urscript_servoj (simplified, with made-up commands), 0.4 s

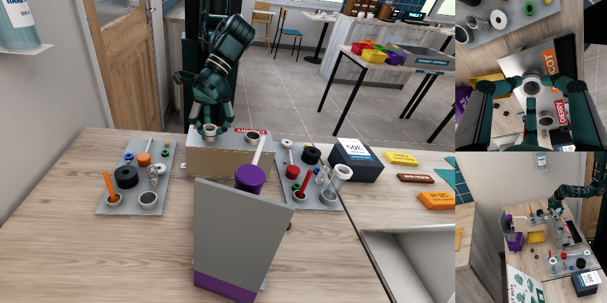R joints -6 -8 121 -34 -91 -127, 361 -31 154, 0 0 -100, -59 81 0, 37, tips 0 -25 152, 24 14 151, -24 14 152. Torso joints 802. Base. Camera 898 -80 505, -77 15 -62, 12 99 10
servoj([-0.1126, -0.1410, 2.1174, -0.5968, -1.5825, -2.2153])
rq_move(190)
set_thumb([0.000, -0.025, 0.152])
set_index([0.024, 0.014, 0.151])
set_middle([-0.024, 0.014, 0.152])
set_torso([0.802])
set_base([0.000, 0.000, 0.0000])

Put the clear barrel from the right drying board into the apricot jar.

servoj([-0.1116, -0.1452, 2.1101, -0.5960, -1.5699, -2.2088])
rq_move(216)
set_thumb([0.000, -0.013, 0.147])
set_index([0.009, 0.005, 0.145])
set_middle([-0.010, 0.004, 0.145])
set_base([0.000, 0.000, -0.0005])
